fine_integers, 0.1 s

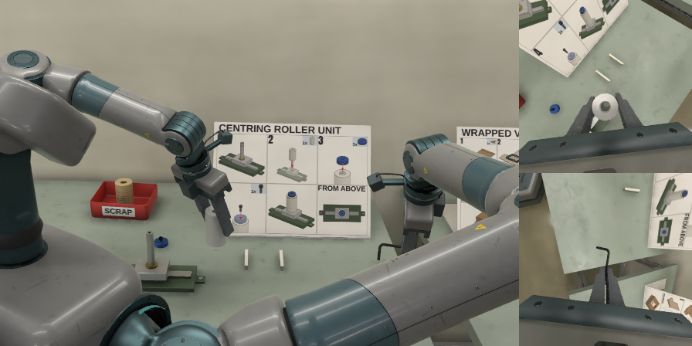R 706 -315 1000, 36 11 -93, 88 28 38, 4. L 618 84 967, 34 -9 -93, -24 -97 0, 48. Base. Camera -300 -517 1625, 79 43 -43, 49 -87 3
70616,-31483,99991,17013,23236,4520,415,61833,8378,96744,30189,-3728,5557,4767,0,0,0

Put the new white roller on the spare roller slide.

70628,-31487,99986,17009,23231,4505,0,58289,14177,98864,30495,-2842,5438,3739,4,4,1
